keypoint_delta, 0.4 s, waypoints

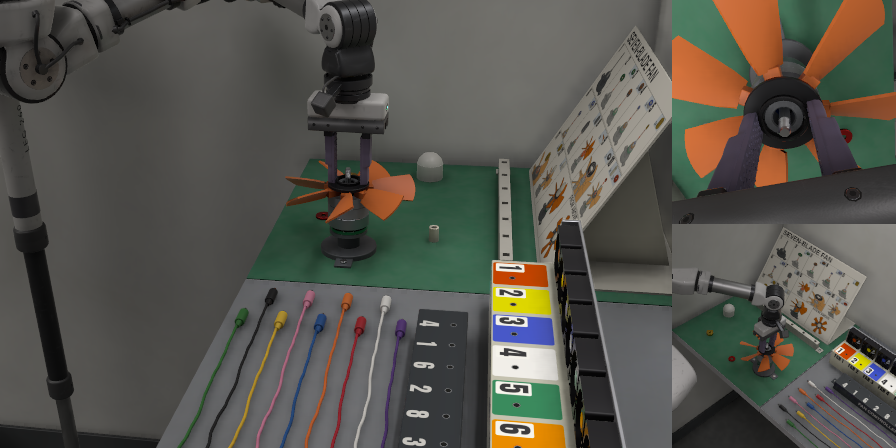R 11 494 1244, -1 100 0, -98 0 20, 37. Base. Camera 1437, -1 42 91, 100 1 0

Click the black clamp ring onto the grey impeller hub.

R500502500515499497486499503 B500500500
